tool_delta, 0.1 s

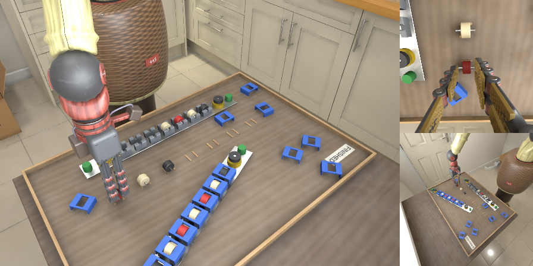R -199 544 433, 0 100 1, 62 1 -79, 30. Base. Camera 599, -1 67 74, 100 2 0

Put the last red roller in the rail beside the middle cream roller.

R499500504500500500470 B500500500
